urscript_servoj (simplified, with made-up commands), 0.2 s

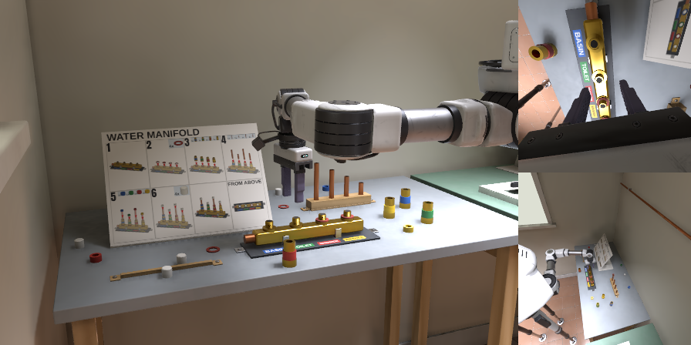R joints -68 91 89 112 88 91 68, 692 91 943, 0 -1 -100, 92 -38 0, 50. Torso joints 673. Base. Camera -32 1021 1292, 65 -72 -24, -75 -66 -2
servoj([-1.1782, 1.5832, 1.5464, 1.9505, 1.5412, 1.5818, 1.1922])
rq_move(139)
set_torso([0.673])
set_base([0.000, 0.000, 0.0000])

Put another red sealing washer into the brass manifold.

servoj([-1.1774, 1.5880, 1.5549, 1.7995, 1.5495, 1.5784, 1.2379])
